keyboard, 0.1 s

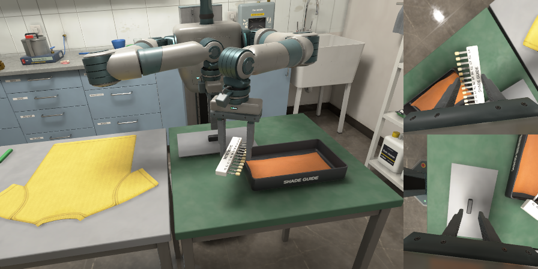R 18 433 868, 0 100 -1, 12 -1 -99, 46. L 75 421 639, 0 100 0, -94 0 35, 63. Base. Camera 524, -3 48 88, 100 5 0

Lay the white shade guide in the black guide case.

R> d2 f2 w2 L> d13 w4 e4 x4
